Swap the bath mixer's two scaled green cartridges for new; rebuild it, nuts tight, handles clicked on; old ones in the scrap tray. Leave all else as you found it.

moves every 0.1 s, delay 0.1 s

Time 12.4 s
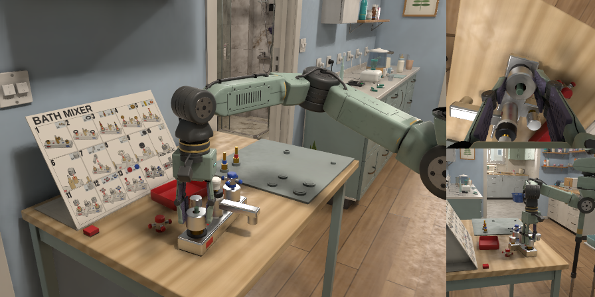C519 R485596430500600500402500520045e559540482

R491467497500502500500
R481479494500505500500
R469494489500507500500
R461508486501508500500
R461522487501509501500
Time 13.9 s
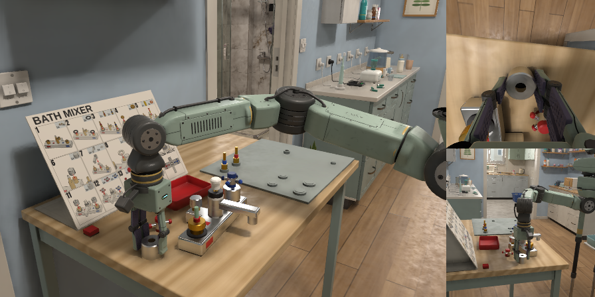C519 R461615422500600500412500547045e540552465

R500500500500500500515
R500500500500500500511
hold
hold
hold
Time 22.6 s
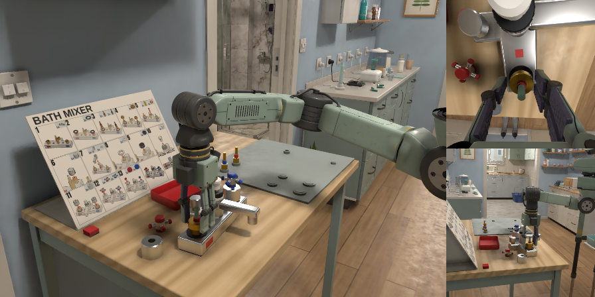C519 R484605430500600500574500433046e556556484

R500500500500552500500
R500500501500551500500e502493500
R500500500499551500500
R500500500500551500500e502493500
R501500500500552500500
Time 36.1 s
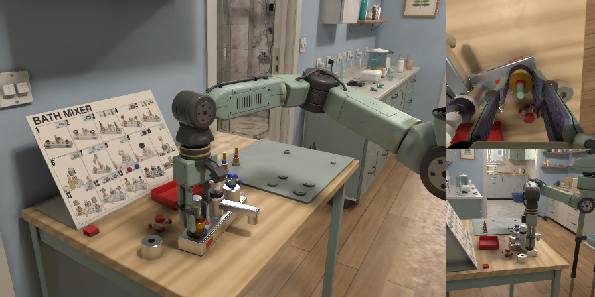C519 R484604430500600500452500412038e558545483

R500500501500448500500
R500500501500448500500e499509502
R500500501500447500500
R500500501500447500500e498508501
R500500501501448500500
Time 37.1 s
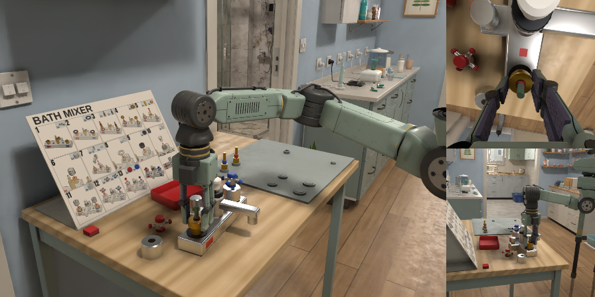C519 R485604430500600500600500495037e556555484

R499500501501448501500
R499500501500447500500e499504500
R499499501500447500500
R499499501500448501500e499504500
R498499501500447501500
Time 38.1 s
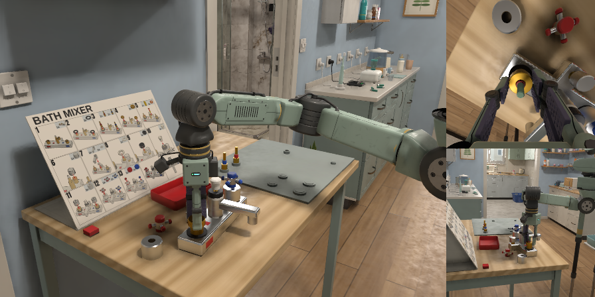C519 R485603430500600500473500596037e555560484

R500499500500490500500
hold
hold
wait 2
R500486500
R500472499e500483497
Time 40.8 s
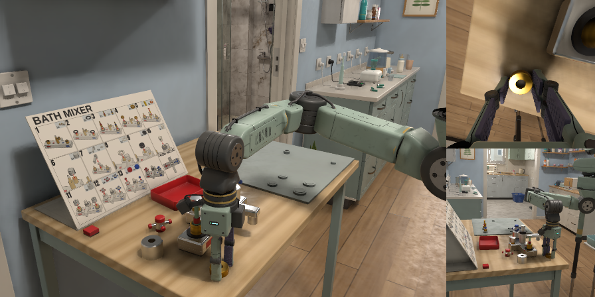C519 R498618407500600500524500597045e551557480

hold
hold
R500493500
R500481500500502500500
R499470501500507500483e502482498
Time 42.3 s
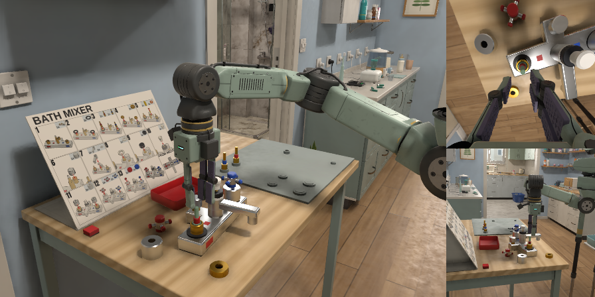C519 R485591430500600499574500568031e557543482

R498502504501502500500
hold
hold
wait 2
R500507500e501500501
R500516500e501504502
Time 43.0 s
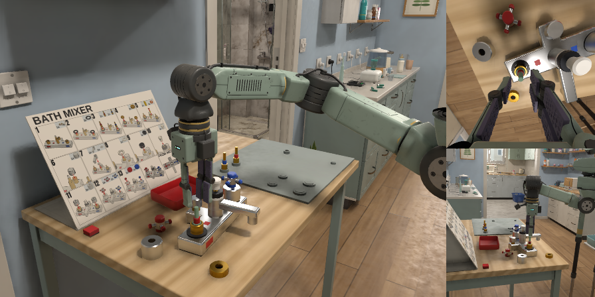C519 R484591430500600500574500567031e557543482

R500521500
R500522500500500500489
R500517500
R500512500
R500506500
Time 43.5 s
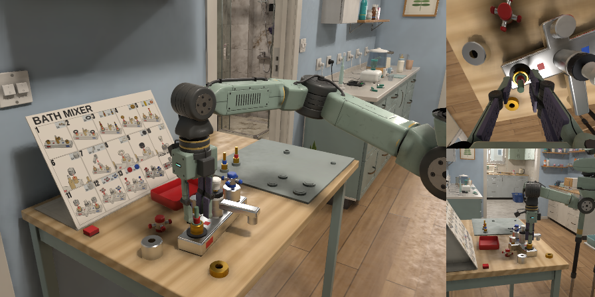C519 R484602430500600500574500567021e557548483

hold
hold
R500500500500500500480
hold
hold
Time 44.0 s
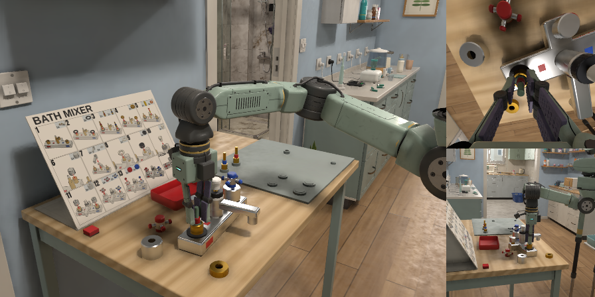C519 R484603430500600500574500567014e557549483

hold
hold
hold
hold
hold
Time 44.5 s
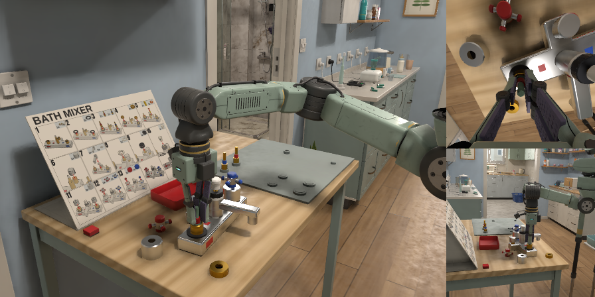C519 R484603430500600500574500567013e557549483

R500488500
R500477501e502487498
R498474507500505500500e503485498
R495478515500510500500e505488500
R492487526500513500500e507494503
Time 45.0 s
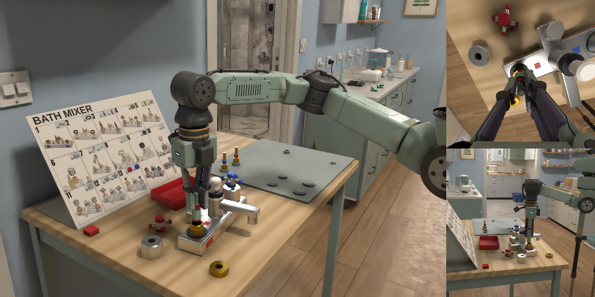C519 R483592435500600500580500559013e558543483

R490495534500516500500e508497505
R489499538500518500500
R488499537500518500500
R489500537501518500500
R489500536501517500500
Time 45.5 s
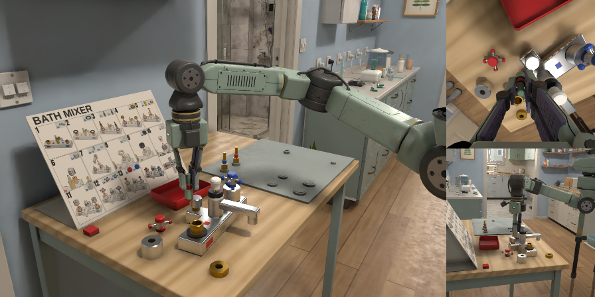C519 R477591455501600500596499529013e561544485

R489500536501517501500e500498500
R489500537501517501500e501498500
R488500538500518501500e498500499
R489503535500518500500e495503497
R490509532501517500500e495505497
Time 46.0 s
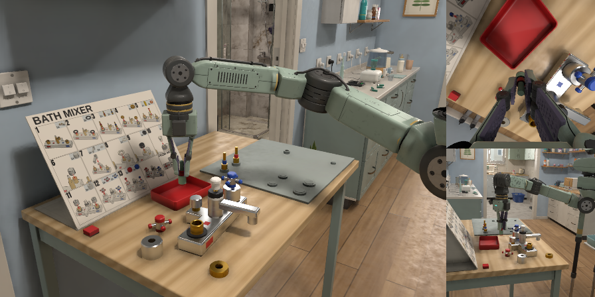C519 R471592476500600499600500495013e560544484

R491514528501516500500
R494516517501512501500
R498515507501508501500
R500509502500504500500
hold
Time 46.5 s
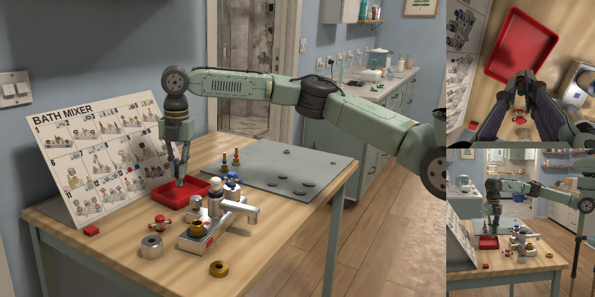C519 R469599482500600500598500479013e558548484

hold
hold
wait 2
R501508500
R501517501
R501522501
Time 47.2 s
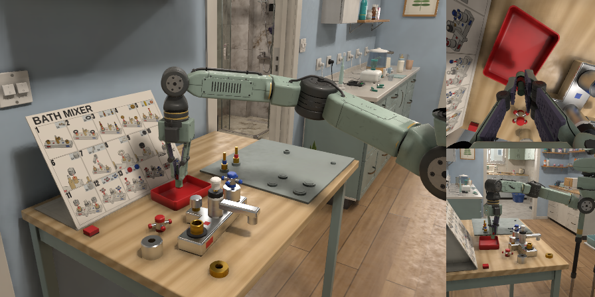C519 R469602482500600500598500479013e559550485

R501520500e503508504
R500515500e502504502
R500510500
R500505499
hold
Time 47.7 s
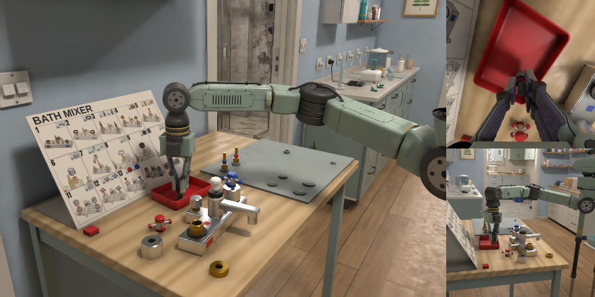C519 R469610482500600500598500479013e559553486

R500500500
hold
R500500500500500500514
R500500500500500500511
hold
hold
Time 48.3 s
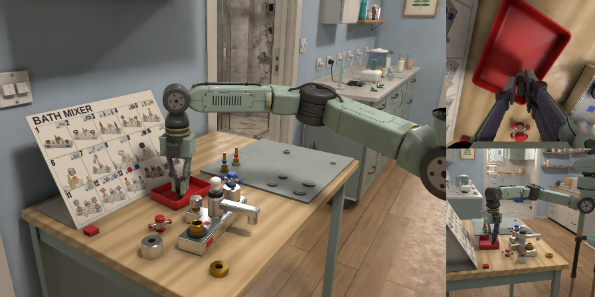C519 R469610482500600500598500479024e559553486

R500498500
R500487500
R500476501
R502471503500503500500
R505473508500507500507e504484499
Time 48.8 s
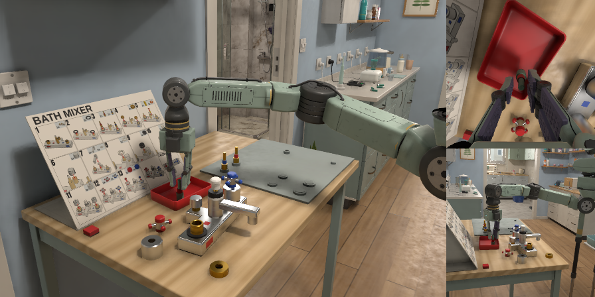C519 R469603483500600500598500478024e559550485

R512481519500511500500
R519491530500516500500
R522497534500518500500
R522500534500517500500e521497513
R522500535500518500500e520498512
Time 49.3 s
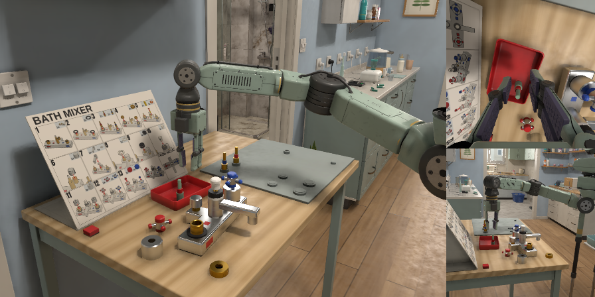C519 R478596496500600500589500454031e569546491

R522500535500518500500e519497510
R522501535500518499500
R523500535500518499500
R522499534500518500500
R522500535500518500500
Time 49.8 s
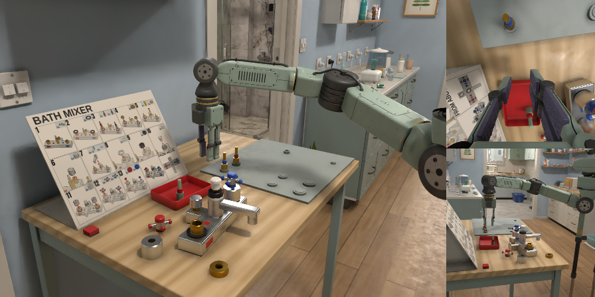C519 R491596517500600500565500424031e579546496

R522500535500518500500e513499506
R522500535500518500500e512498505
R522500535501518500500e511498504
R521501533501517500500e509501504
R521500534500517500500e506502503
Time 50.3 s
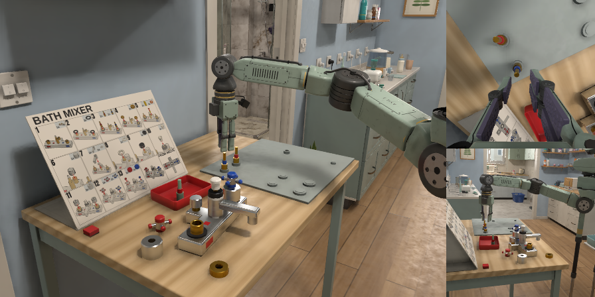C519 R502596534500600500539500408031e585546499

R520501532500516500500e504501502
R515503524500513500500
R510504515501509500500
R505503507
hold
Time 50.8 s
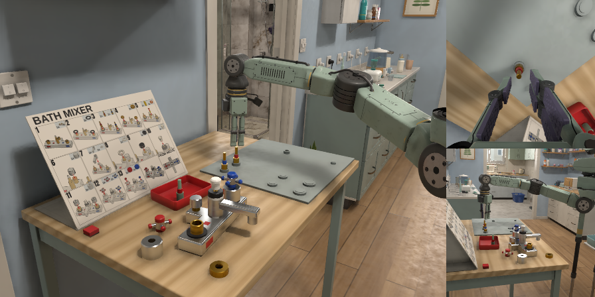C519 R511597547500600500516500401031e587547500

R500500500500500500500
hold
R500501500
R499508500
R499516500
R500521500
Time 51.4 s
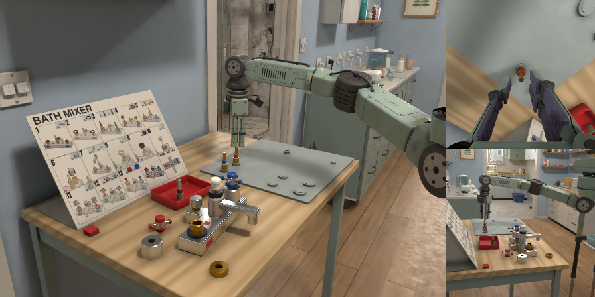C519 R510600547500600500516500401031e587549500

R500522499500500500489
R500518499
R500511500
R500506500
hold
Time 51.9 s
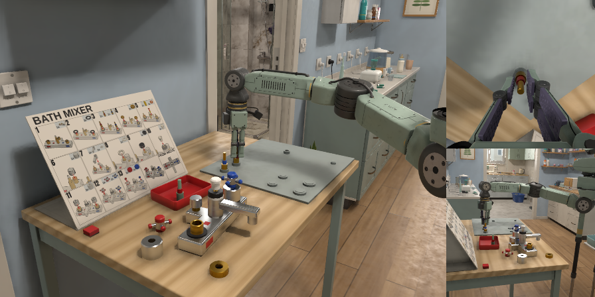C519 R510609547500600500516500401020e589553502

hold
R500499500500500500480
hold
hold
hold
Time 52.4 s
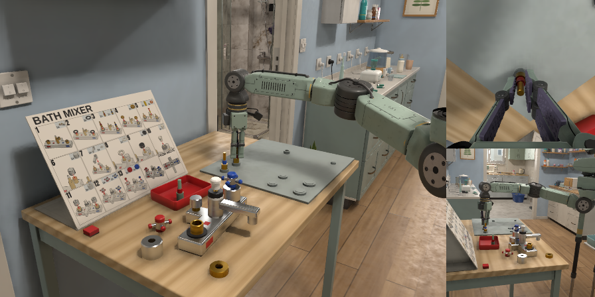C519 R510609547500600500516500401013e589553502

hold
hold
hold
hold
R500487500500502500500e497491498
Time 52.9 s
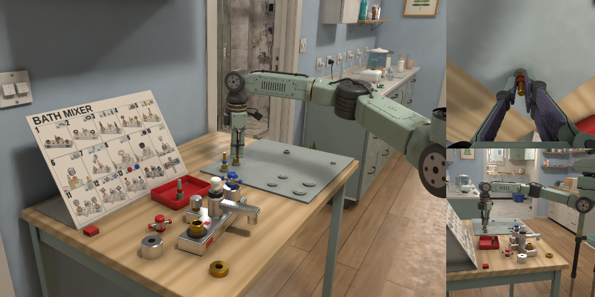C519 R510609547500600500516500401013e589553502

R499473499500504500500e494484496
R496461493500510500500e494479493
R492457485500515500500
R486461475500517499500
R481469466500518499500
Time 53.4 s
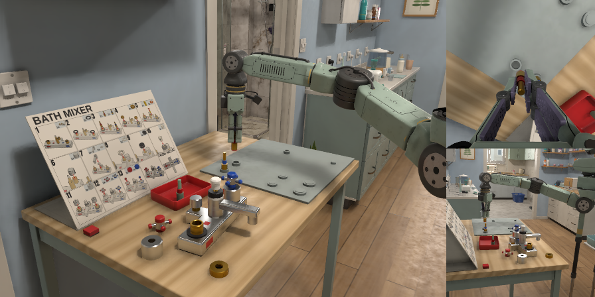C519 R507590541500600500494500400000e585543498

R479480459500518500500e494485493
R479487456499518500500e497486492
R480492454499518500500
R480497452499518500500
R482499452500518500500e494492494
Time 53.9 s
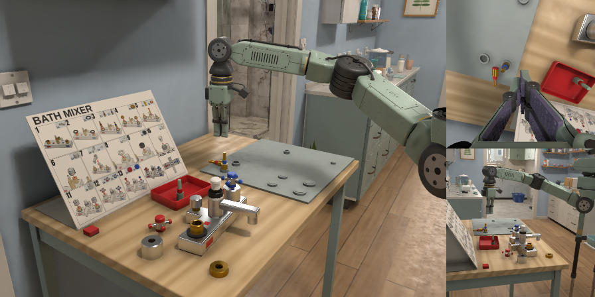C519 R494583514500600500458500409000e582536494

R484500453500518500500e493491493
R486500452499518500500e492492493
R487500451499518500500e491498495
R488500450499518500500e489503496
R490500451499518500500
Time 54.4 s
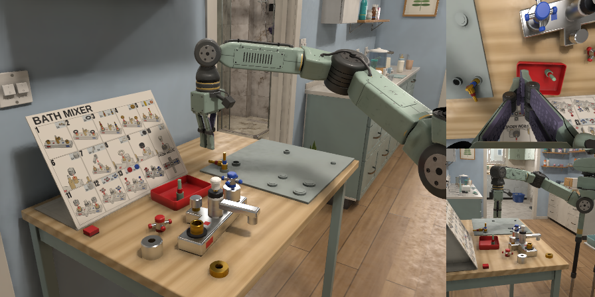C519 R488583489500600500432500427000e577534491

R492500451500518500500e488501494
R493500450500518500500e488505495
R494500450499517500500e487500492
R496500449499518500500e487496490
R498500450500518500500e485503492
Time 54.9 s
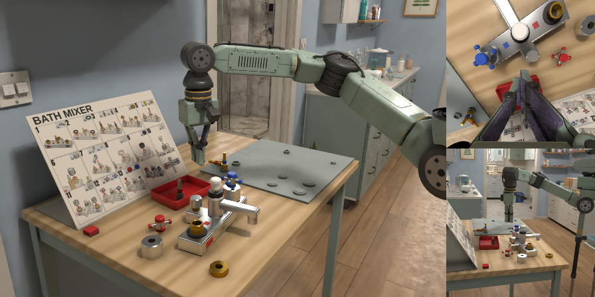C519 R484583462500600500411500454000e570533487

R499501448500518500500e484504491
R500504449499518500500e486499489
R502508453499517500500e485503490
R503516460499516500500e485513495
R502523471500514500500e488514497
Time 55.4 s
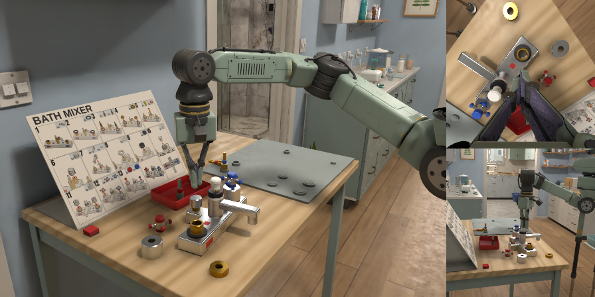C519 R484587435500600500401500485000e561536482

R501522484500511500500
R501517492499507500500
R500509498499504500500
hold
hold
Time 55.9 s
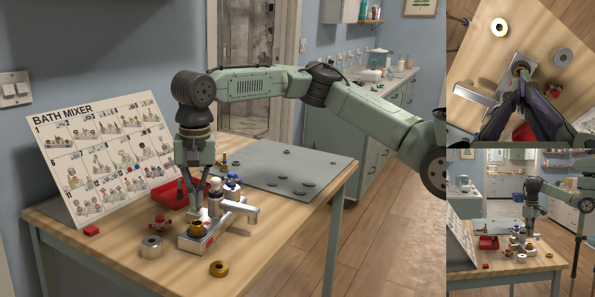C519 R485594430500600500400500498000e559539481

hold
R500488504500496500500
R501477509500493500532
R502473523500490500500
R501479537500487500500e516495510
R501487546500486500500e518499513
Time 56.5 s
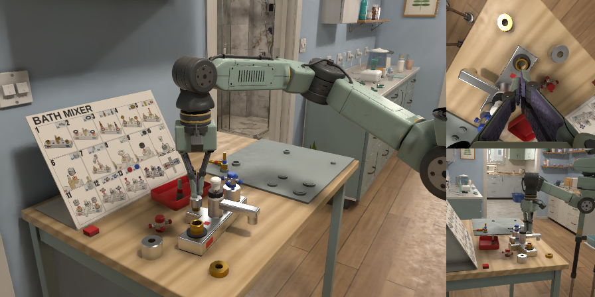C519 R485585438500600500401500485005e563537484

R502495549500486500500e518505515
R502499551500485500500e516507514
R502500553501485500500e514507512
R502500551501486500500e513506510
R502501551500486500500e511506509
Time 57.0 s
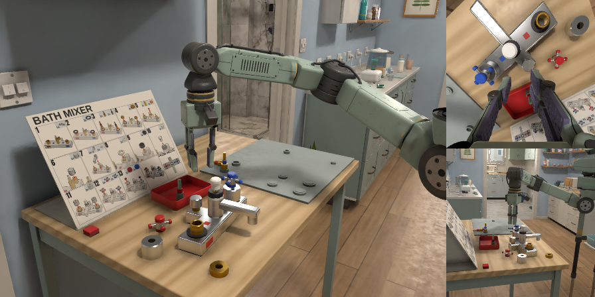C519 R486583466500600500409500458032e572540491

R502501552500485500500e508505507
R502500551501485500500
R502500551501486500500
R502500551501486500500
R502501552501485500500e500501500
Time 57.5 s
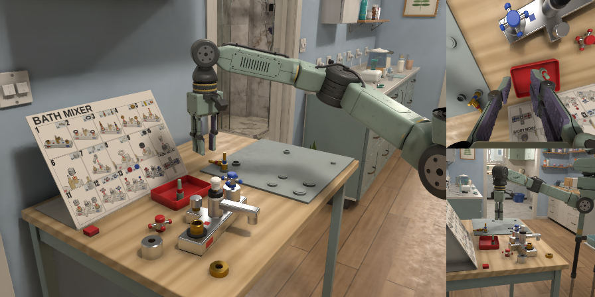C519 R488583497500600499426500433032e575544494

R502502550501485500500
R501505551501485501500
R501512548501486501500
R501521538501487500500
R500527527501488500500
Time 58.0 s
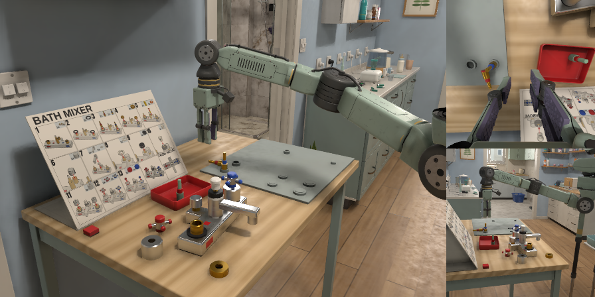C519 R489587521500600499445499417032e571548493

R499525515501491500500
R499519505501495500500e503505502
R500509500e504500502
R500502500501499501500e503502503
Re501501502
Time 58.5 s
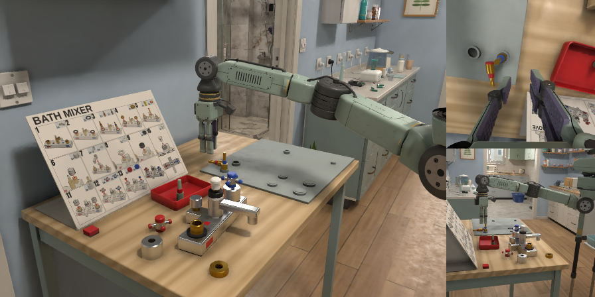C519 R489596527500600500455500411032e571551494

R500500500500500500500
hold
hold
B502495500
B507486500
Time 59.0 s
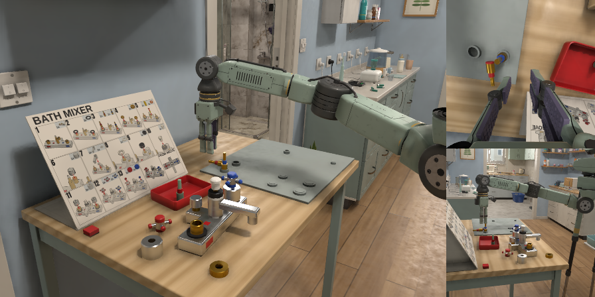C519 R489596527500600500455500411032e571551495

B512476500
B515470500
B516468501
B515470501
B512476500
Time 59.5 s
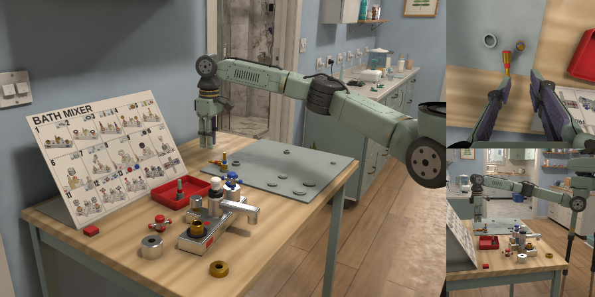C519 R487596543500600500455500411032e570551512

B508485500
hold
hold
hold
hold
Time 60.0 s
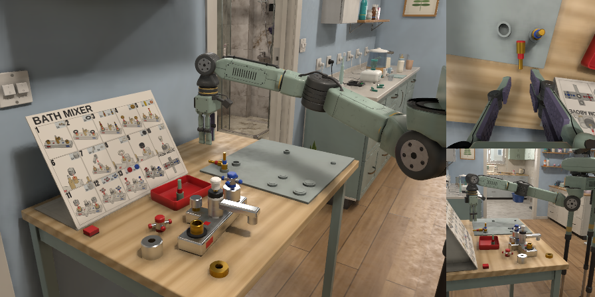C519 R487596548500600500455500411032e569551516

hold
hold
R500509501
R500519501
R500528501
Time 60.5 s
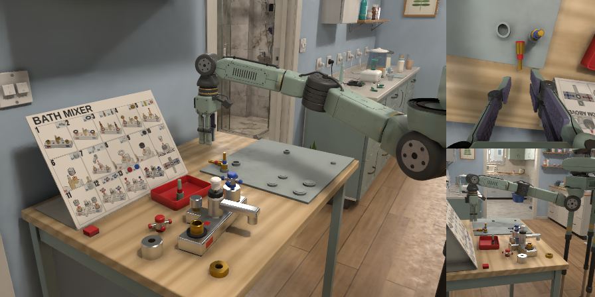C519 R487599549500600500455500411032e570554516

R500532500
R500529500
R500522500
R500516500e503504501
R500511500e501502501
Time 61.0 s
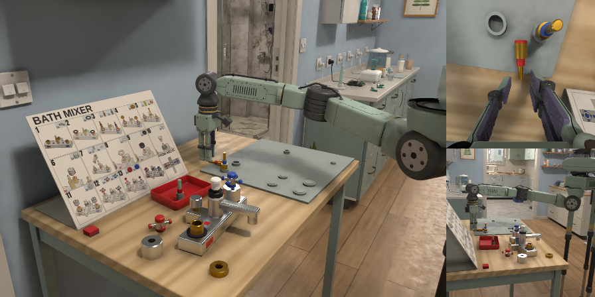C519 R487614549500600500455500411032e571560518

R500505501
hold
hold
R500500500500500500477
hold
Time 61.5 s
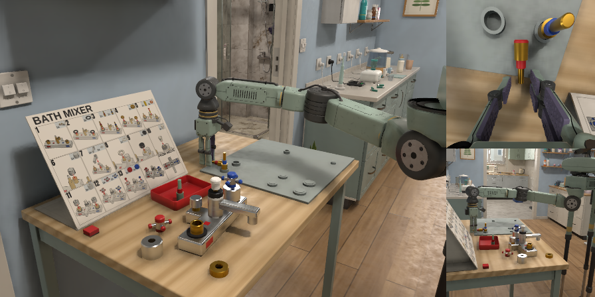C519 R487616549500600500455500411031e571561518

hold
hold
hold
hold
hold
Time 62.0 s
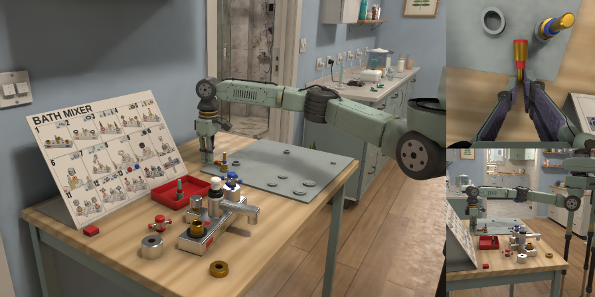C519 R487616549500600500455500411009e571561518

hold
R501496499
R502491499
R503489499
R504490498
R504491497
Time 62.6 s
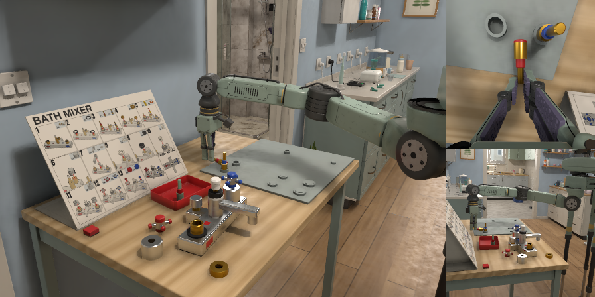C519 R488611548500600500455500411009e573559519

R505491497
R506491497
R506491497
R506492497
R507493497
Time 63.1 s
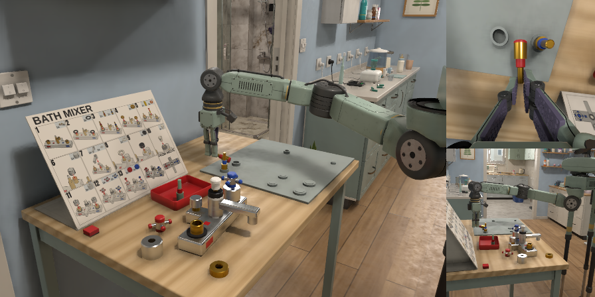C519 R491607547500600500455500411009e577557521

R508494496
R508494496
R508495496
R508496496e509495503
R508497496e510493502
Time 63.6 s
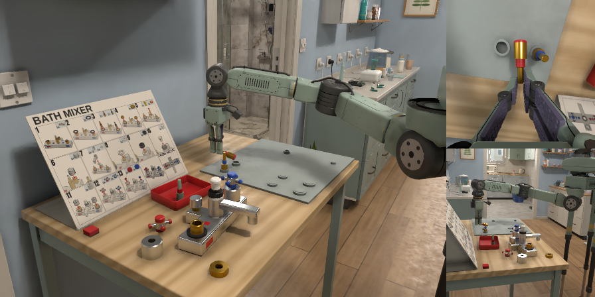C519 R496604545500600500455500411009e582556522

R509497496e510498503
R509497495e510500503
R510498495
R510500495
R509500496
